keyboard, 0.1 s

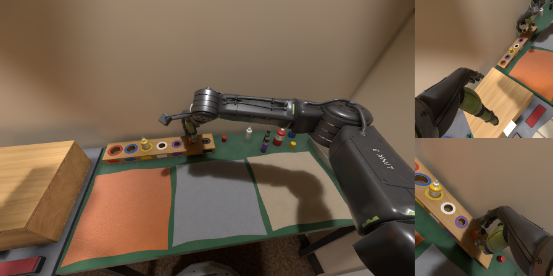R -59 420 440, -1 100 4, -39 -4 92, 37, tips 15 21 124, 24 72 125, 6 73 125, -10 40 66, -22 39 59. L -485 182 151, 0 100 -1, -21 -1 -98, 96, tips 15 12 123, 21 -106 124, 4 -106 125, -13 -107 122, -28 -104 102. Base. Head -8 45. Camera 494, 0 71 71, 100 0 0

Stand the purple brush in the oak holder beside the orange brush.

R> d7 r11 s1
